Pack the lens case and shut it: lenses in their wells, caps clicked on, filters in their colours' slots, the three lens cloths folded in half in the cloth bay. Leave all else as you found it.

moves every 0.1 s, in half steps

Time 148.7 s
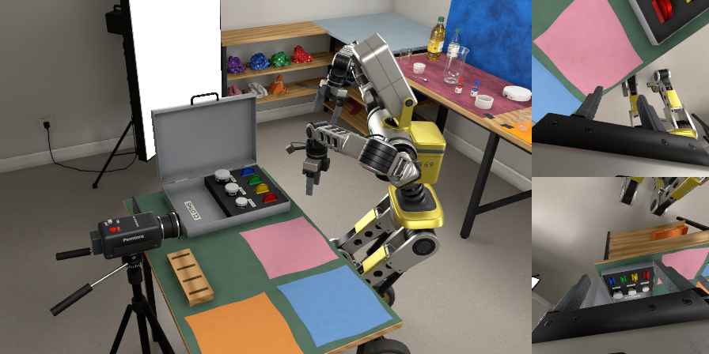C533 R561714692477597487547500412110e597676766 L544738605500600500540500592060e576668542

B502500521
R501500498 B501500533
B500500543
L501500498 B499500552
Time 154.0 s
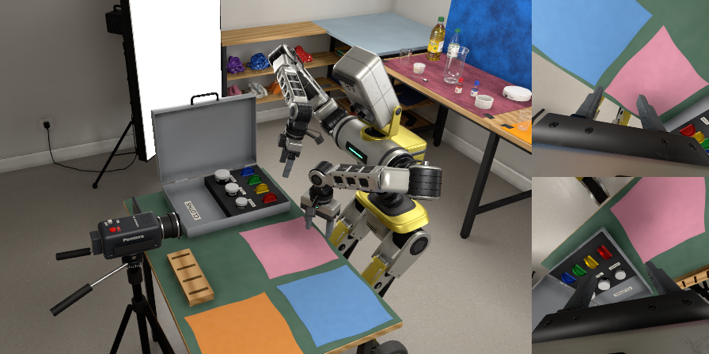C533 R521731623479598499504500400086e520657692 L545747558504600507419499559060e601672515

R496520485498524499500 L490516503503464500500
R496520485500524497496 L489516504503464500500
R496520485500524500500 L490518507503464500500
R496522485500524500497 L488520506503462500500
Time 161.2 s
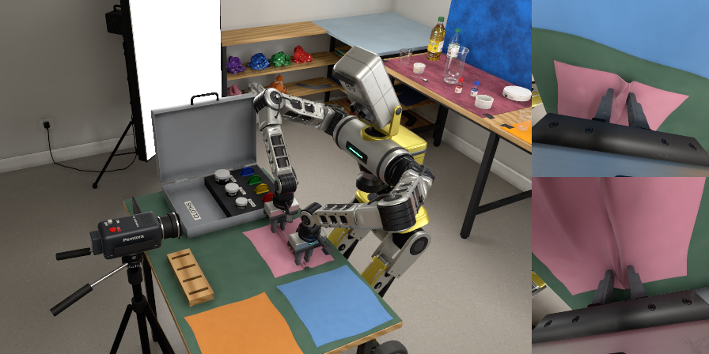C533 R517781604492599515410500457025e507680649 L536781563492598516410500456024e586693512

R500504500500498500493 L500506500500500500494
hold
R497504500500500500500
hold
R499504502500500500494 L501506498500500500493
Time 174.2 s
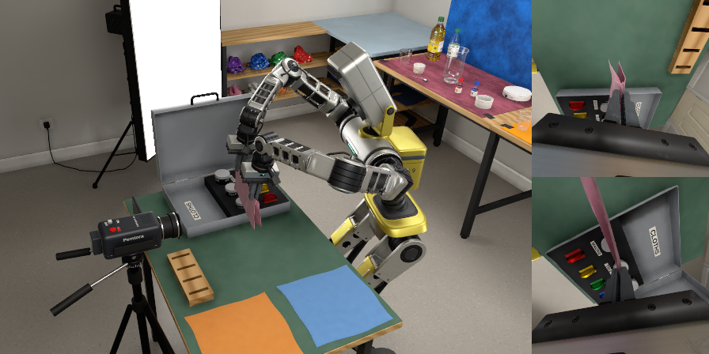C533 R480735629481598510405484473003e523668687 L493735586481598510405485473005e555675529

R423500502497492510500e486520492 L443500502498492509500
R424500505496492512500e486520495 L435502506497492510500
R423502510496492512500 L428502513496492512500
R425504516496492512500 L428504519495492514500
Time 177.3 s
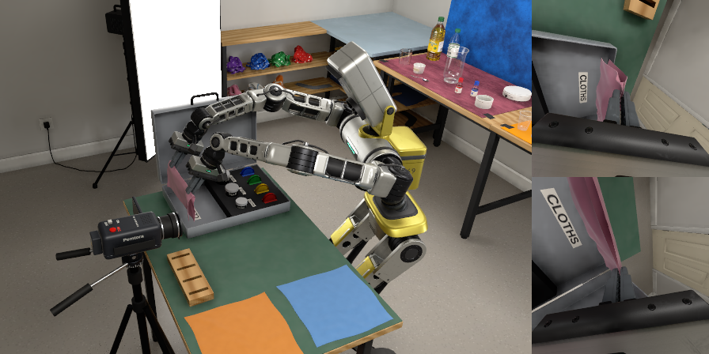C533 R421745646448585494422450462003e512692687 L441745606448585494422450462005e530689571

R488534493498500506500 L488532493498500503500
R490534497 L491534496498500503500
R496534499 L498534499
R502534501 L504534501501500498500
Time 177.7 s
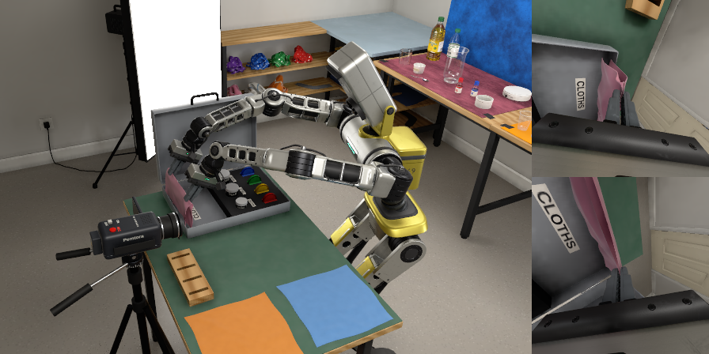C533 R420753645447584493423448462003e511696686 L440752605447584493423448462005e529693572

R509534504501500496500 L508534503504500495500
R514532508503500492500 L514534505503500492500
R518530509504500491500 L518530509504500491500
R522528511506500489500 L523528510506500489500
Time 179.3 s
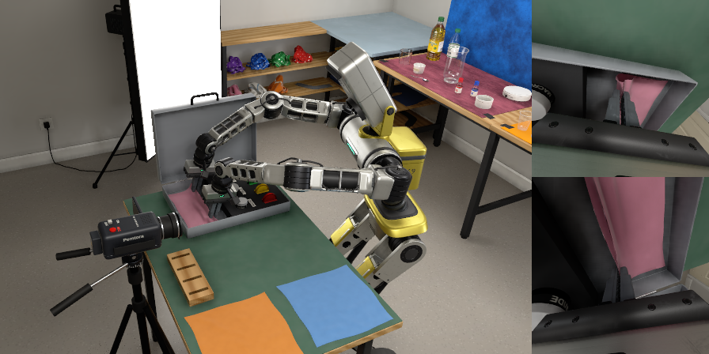C533 R440776655476597508412481457003e510701690 L460776615477597507412482457005e528703569

R525520514506500489500 L525518514506500489500
R522516511504500491500 L521518508504500491500
R517512508503500492500e500510507 L515514506503500492500
R512510507502500494500e502512511 L512510507504500495500
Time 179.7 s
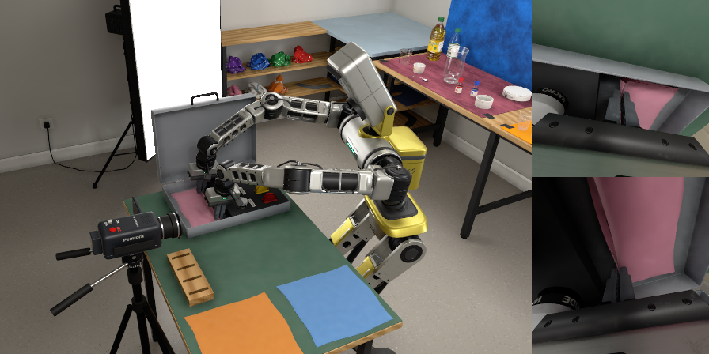C533 R444779657482598510411488456003e510702691 L464779617483598510411489456005e528705568

R506508505 L508506503
hold
hold
R500500500
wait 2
R500500500500500500514 L500500500500500500512
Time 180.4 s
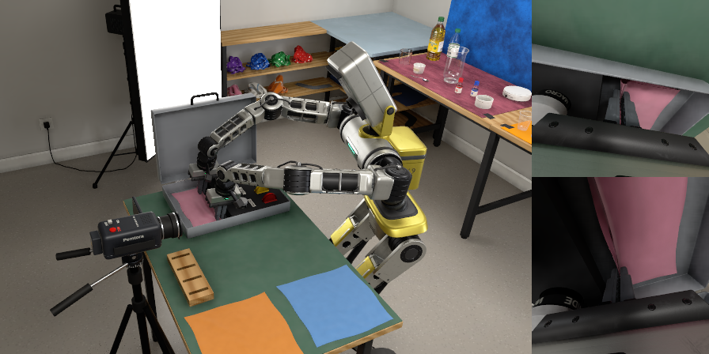C533 R445780658483598511411489456003e510703692 L465780617483598511411490456005e528705568

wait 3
R500500500
hold
hold
R504496501 L505498504
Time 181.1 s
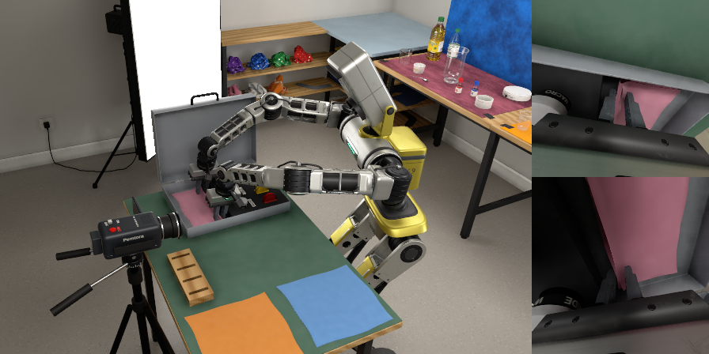C533 R445780658483598511411489456017e510703692 L465780617483598511411490456017e528705568

R508492503 L509494504
R508490506501500498500 L509490504
R508490503 L508488503
R508490503 L508488503
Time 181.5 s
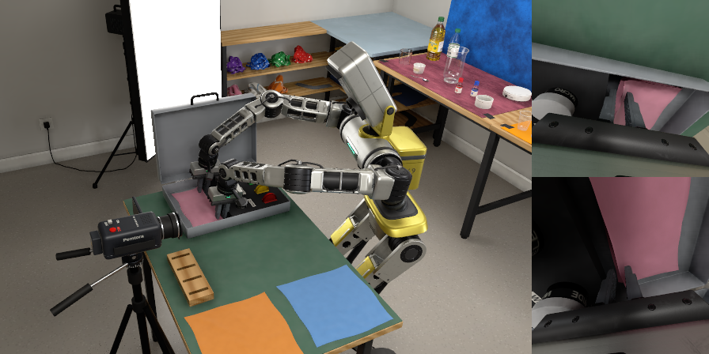C533 R447778658484598511411490456017e510701694 L466778618483598511411489456016e528703567

R508488503 L509488504
R503486502 L506488502
R503484500 L502484501
R500470497 L498468499
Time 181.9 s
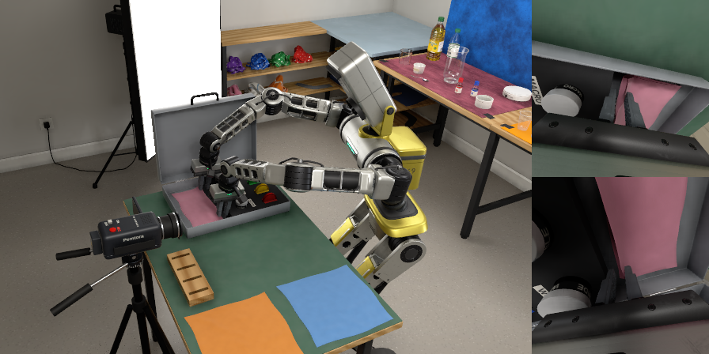C533 R448775659484598511411490456017e511699695 L468775619483598511411490456017e528701566

R495456494 L495454494
R491444486500500503500 L491446486
R491442478 L490440477499500502500
R491442468498500503500 L493442470498500503500
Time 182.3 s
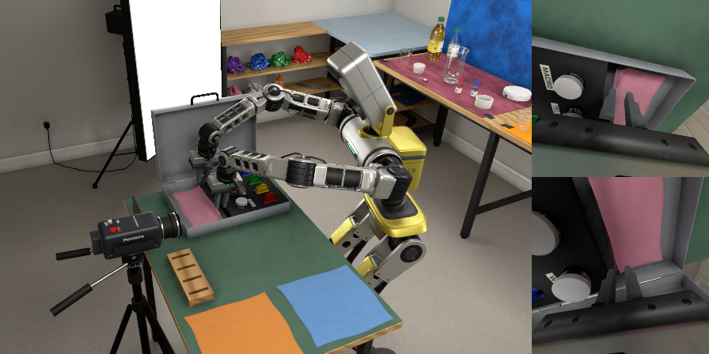C533 R446764656482598511411489456017e511695693 L466764616483598511411489456017e530695564

R493446460496500505500 L494446461496500505500
R494448458498500506500 L492448457496500505500
R494450458498500506500 L492450457496500505500
R495460466 L497460468496500505500
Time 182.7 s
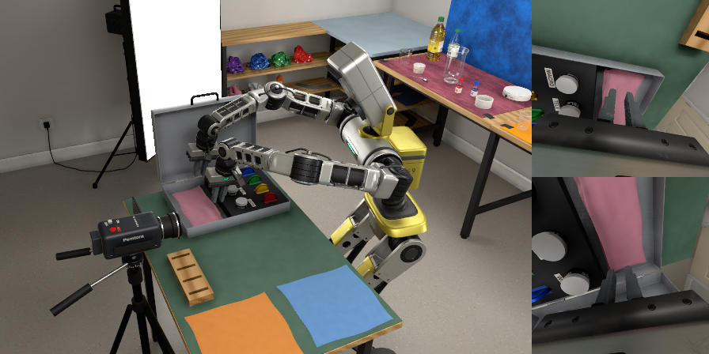C533 R445752647479597509411485456017e512690688 L465752607479597509411485457017e533689558

R497472478498500503500 L497472478
R498486489 L497486488
R499494494 L499494494
hold
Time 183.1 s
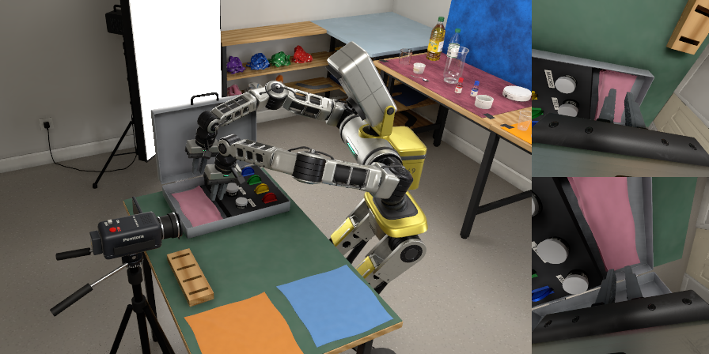C533 R444748644477597508412483457017e512689685 L464748604478597508412483457017e534687556

hold
hold
B500500501
B500500507
B500500518
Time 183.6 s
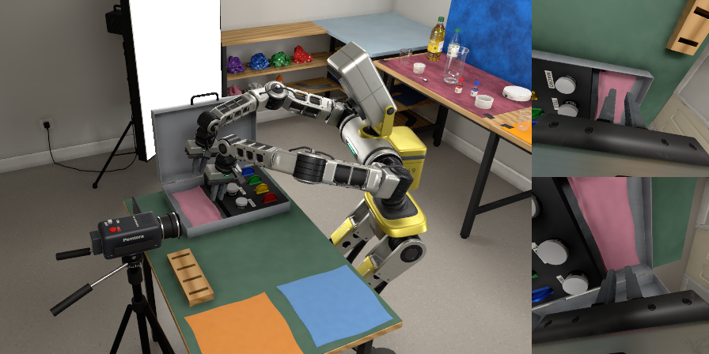C533 R444748643477597508412483456017e512689684 L464748603478597507412483456017e534687556

L500500500502500501500 B500500531
R500500497 L500500497 B500500542
B500500553
R501500498 B500500562
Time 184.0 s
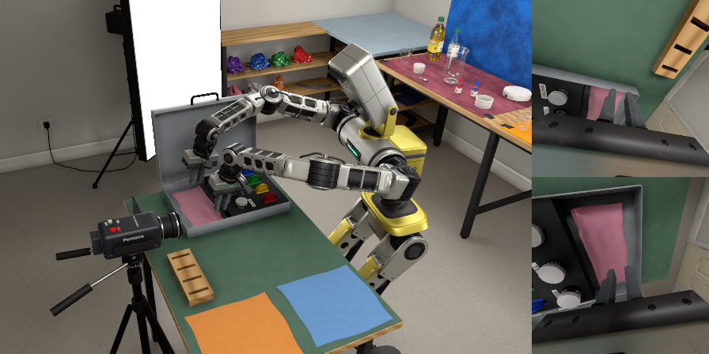C533 R444748623476597505418483446017e506689672 L469748585477597505418483445017e544687547

R501500498 L501500498 B500500568
B500500573
L501500498 B500500575
R501500498 B500500575
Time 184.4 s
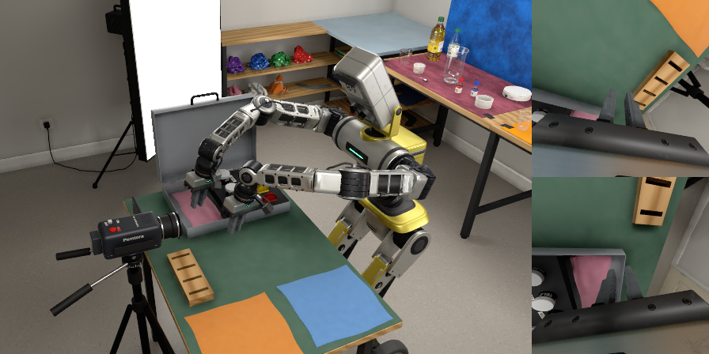C533 R450748588476597500432483429017e500689650 L483748557476597500432483429017e564687536

B500500573
R500500500 B500500569
B500500562
B500500553
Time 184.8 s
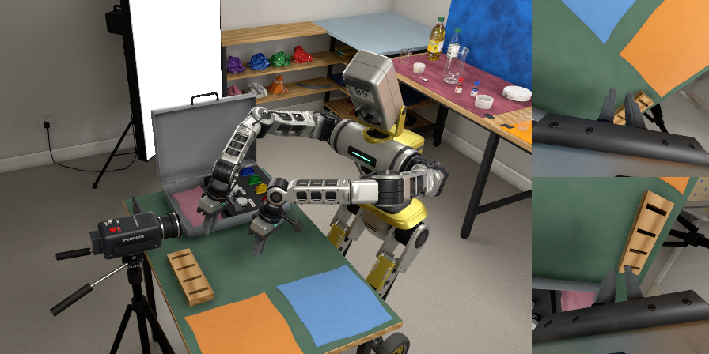C533 R463748556476597495448483416017e499689627 L501748533476597495448483416017e586687529

R499500502 L499500502 B500500543
B500500532
R498500503 B500500520
L499500502
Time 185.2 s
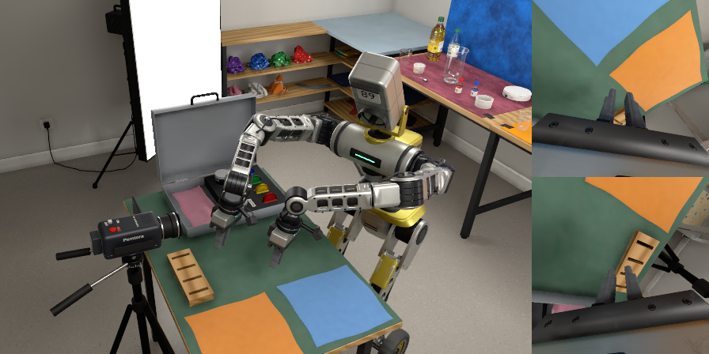C533 R471748542477597493457483411017e499689617 L512748523477597493457483411017e596687528

L498500503
R499500502
hold
hold
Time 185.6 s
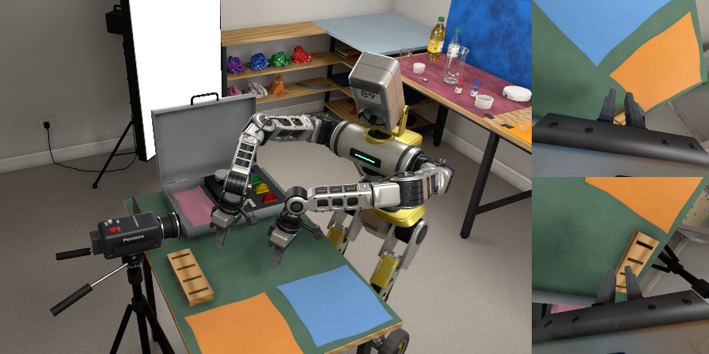C533 R471748543477597492457483411017e499689617 L512748523477597493457483411017e596687528

R503500500500500500503 L501500498500500500503
R513502500500504500500 L509500494500504500500
R528502499503508500507 L520502490503508500506
R551502496504512498500 L536502482503512500500
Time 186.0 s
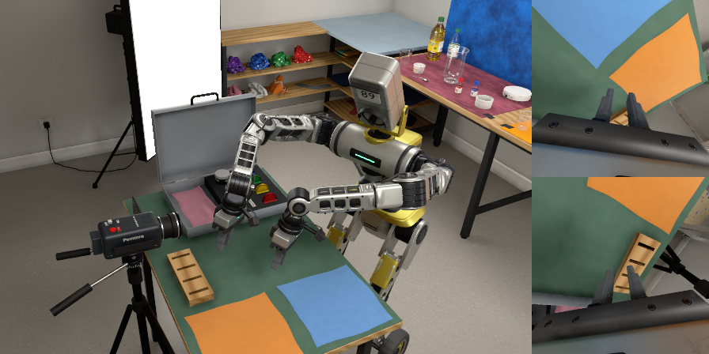C533 R474749542477597494454484413024e500689617 L514748522477597494455484412024e598687526

R572504494504516498507 L551506476504516498506
R588504493506522499500 L561504468506518499500
R596506492507524498506 L568506466507522498507
R598508493507524498500 L576510462507526498500
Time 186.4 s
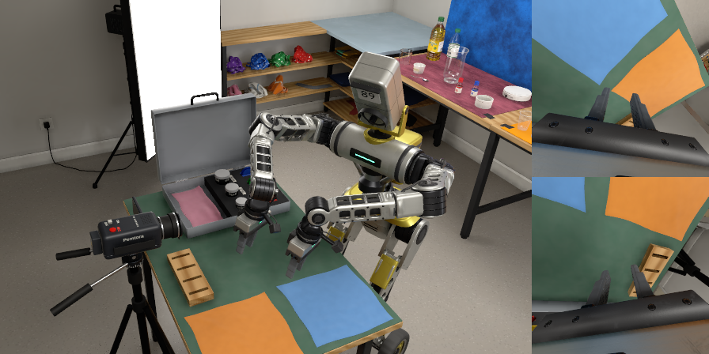C533 R492750541478598501442488420037e505686612 L526749515478597500443487419037e610688519

R598510493507524498506 L582514461506528495507
R598514496505526496500 L586518462506530495500
R598520496504526495506 L586524462506530495507
R594526498504526495500 L584532465505530494500
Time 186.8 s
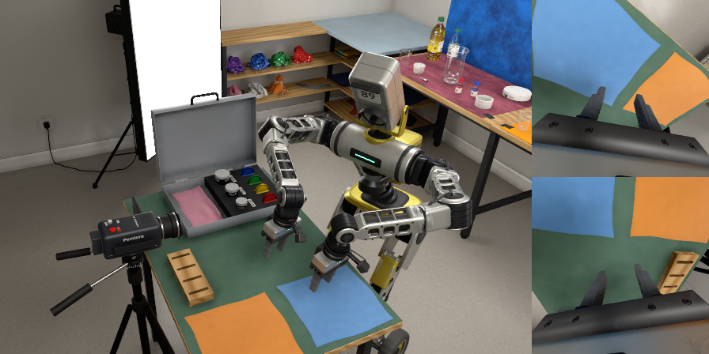C533 R513753540481598509427492432049e512686605 L545753507482598510426493433051e626692514

R596530499503526492505 L579538472503530492505
R594532501503526492500e535508474 L567534478500528493500
R593534503502524494504 L553528482499524494503
R586530499501522496500 L544524485501518496500
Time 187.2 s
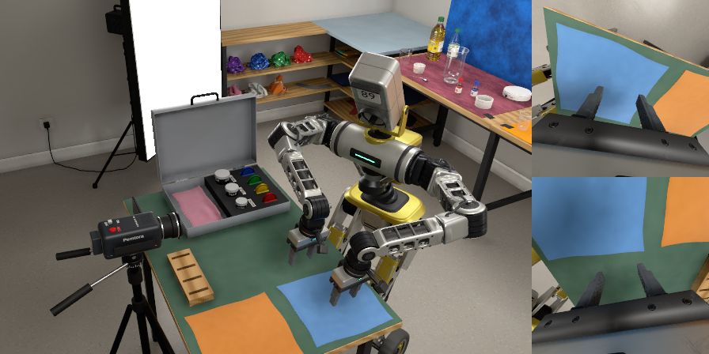C533 R534760540488598514415497447058e520688599 L560761502489598514413497450059e635697512

R576528499502520494500 L538522486501514496500
R556520499501516496500 L528516489501512496500
R536512502500510497500 L518510493501508498500
R517506500 L508504496501504498500
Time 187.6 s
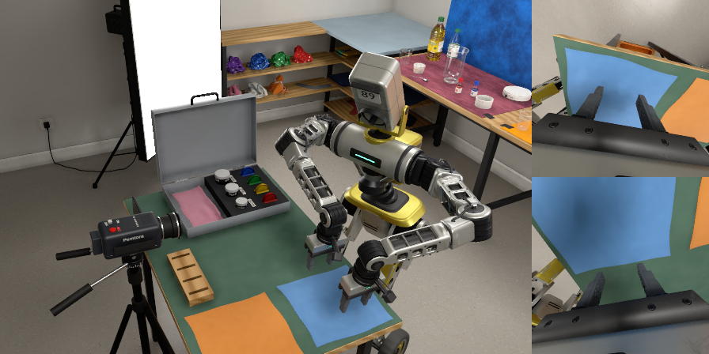C533 R547764540492598516409500458058e524691596 L566764499492598516409500458059e638699512

R507504500500502500503 L503502500
hold
hold
hold
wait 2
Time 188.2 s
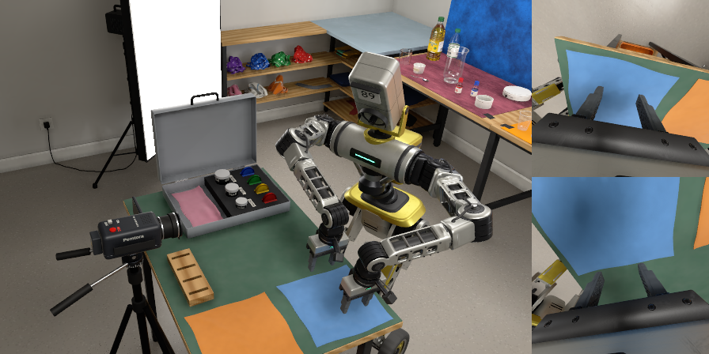C533 R548765540492598516409500459061e525691596 L566765499493598516409500459059e638699511

R500512500 L500514500
R500528500 L500528500
R500544500 L498544499
R500550500 L498552499e491514498
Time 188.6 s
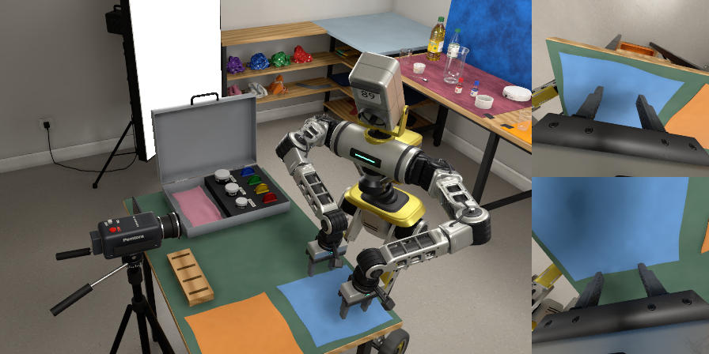C533 R548771540492598516409500459061e525694595 L566772499493598516409500459059e638701511

R500550500 L500552500499500502500
R500546500 L500544500
R500532500 L500532500
R500520500 L498520499
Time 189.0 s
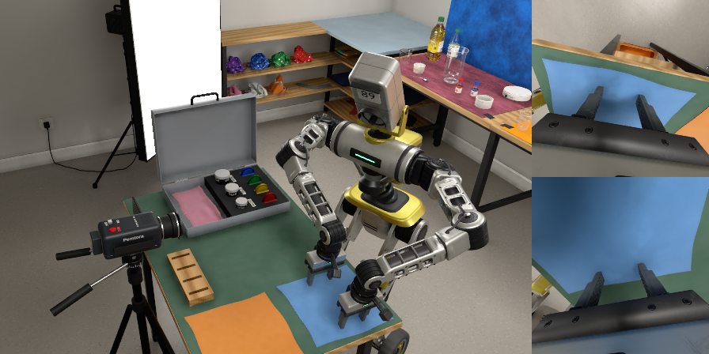C533 R548780540492598516409500459061e525699593 L566780499492598516409500459059e636704511

R500512500e494516501 L500512500
R500510500e490520503 L500508500
R500506500501500498500e496510502 L500506500
R500502500501500498497e499502502
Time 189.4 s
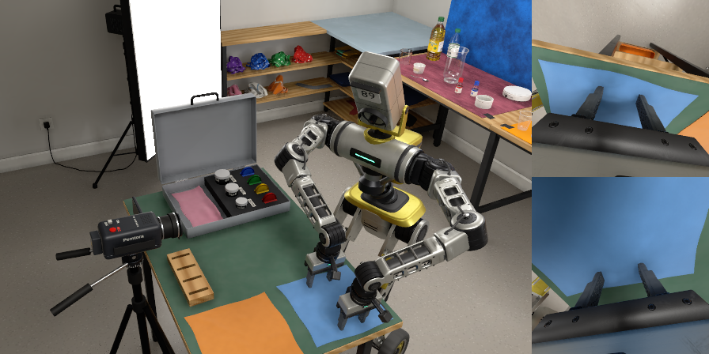C533 R548781540493598516409500458060e524702593 L566781499492599515409500458059e636705511

hold
hold
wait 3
R500504500500500500494 L500504500500500500493
hold
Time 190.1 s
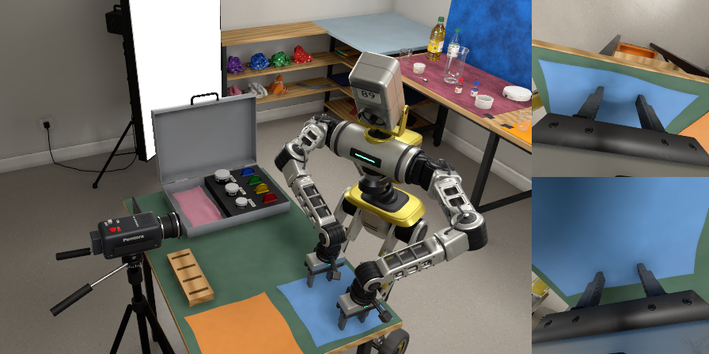C533 R548781540493598516409500459055e524702593 L566781499493599516409500459052e636705511

hold
hold
R500502500500500500491 L500504500500500500492
hold
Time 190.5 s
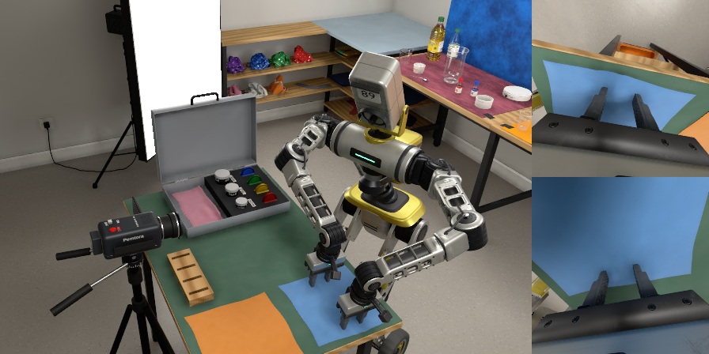C533 R548781540493598516409500458044e524702594 L566781499493599515409500458045e636705511

hold
hold
R500504500501500498492 L500504500500500500490
hold
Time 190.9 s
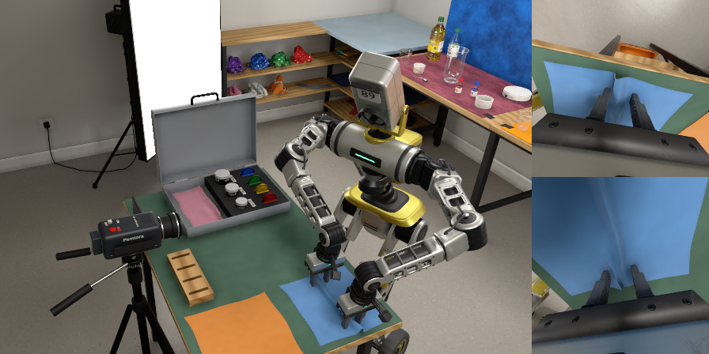C533 R548781540493598516409500458036e524702594 L566781499493599515409500458035e636705511

hold
hold
R500504500500500500492 L500504500500500500493
hold
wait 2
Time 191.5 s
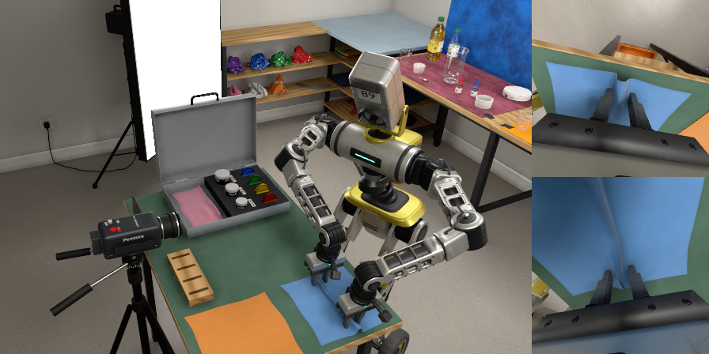C533 R548781540493599516409500459029e524702594 L566781499493599515409500458028e636705511

R500502500500500500490 L500504500502500501492
hold
L501504498500500500497
hold
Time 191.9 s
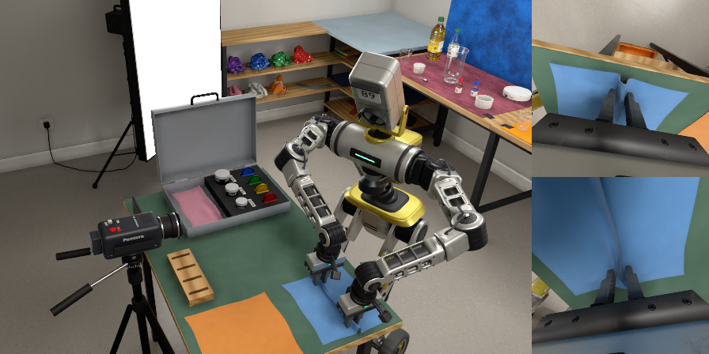C533 R548781540493599515409500459019e524702594 L566781499492598516409500458018e636705511

R500504500501500498493 L500504500500500500494
hold
L500504500500500500497
hold
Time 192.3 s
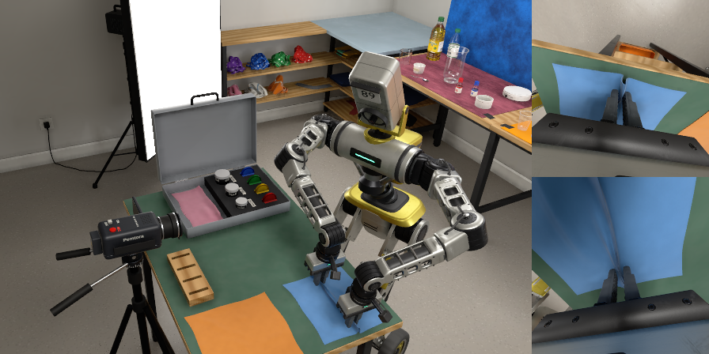C533 R548781540493599516409501459012e524702594 L566781499492599515409499458010e636705511

R500502500500500500494 L500504500500500500495
R500502500500500500494 L500504500500500500495
R499504502500500500495
hold
